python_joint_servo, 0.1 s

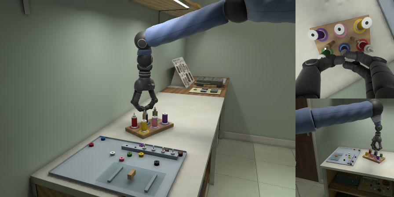R joints 105 56 -127 66 -69 18 52, 830 -711 93, 1 1 -100, 65 76 2, 0, tips 0 -10 158, 15 9 159, -15 5 159. Torso joints 709. Base. Camera 408 299 450, 36 -90 -26, -93 -37 -1
arm.servo_j([1.826, 0.969, -2.214, 1.153, -1.207, 0.309, 0.906])
arm.gripper.move(0.000)
arm.move_thumb(0.000, -0.010, 0.158)
arm.move_index(0.015, 0.009, 0.159)
arm.move_middle(-0.015, 0.005, 0.159)
torso.move(0.709)
base.move(0.000, 0.000, 0.000)

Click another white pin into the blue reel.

arm.servo_j([1.817, 0.970, -2.213, 1.153, -1.200, 0.306, 0.909])
arm.move_thumb(0.000, -0.007, 0.157)
arm.move_index(0.015, 0.006, 0.158)
